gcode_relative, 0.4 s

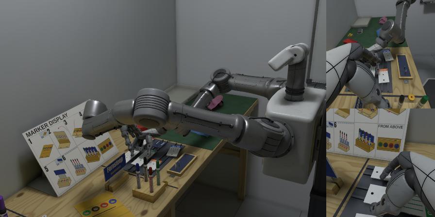R 702 85 45, 0 57 -82, 100 -3 -1, 39, tips 12 13 134, 17 89 135, 7 47 81, -11 43 71. L 621 221 209, -47 -17 -87, -35 94 0, 104, tips 9 10 133, 25 -112 135, 7 -113 135, -11 -113 131. Base. Camera -184 1319 916, 48 -79 -39, -86 -50 -3

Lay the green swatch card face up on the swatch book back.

T1 G91 G1 X1.8 Y10.0 Z-24.5 A0.0 B0.0 C0.0 S39.0
